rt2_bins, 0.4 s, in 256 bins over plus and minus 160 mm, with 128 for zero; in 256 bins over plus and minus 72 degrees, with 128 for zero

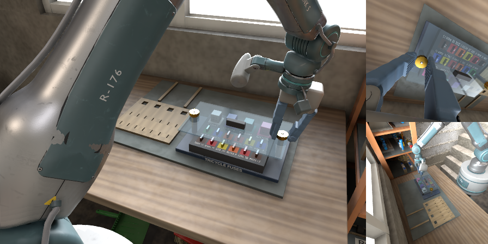R 568 -201 96, -1 11 -99, -14 98 11, 25. Base. Camera -29 -254 559, 71 38 -60, 44 -89 -4

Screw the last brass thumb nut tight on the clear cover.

0 136 125 128 129 129 45 254 128 128 128
